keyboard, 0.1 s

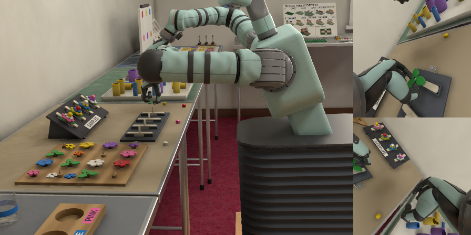R -97 301 1775, 0 100 0, -100 0 -4, 17, tips 14 18 90, 14 60 91, 6 36 62. L -108 404 1588, 1 100 0, 79 -1 -61, 5, tips 15 -26 90, 15 -50 92, 5 -37 53. Base. Camera 453, -1 28 96, 100 4 0

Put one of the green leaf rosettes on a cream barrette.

R> x1 L> f1 x5
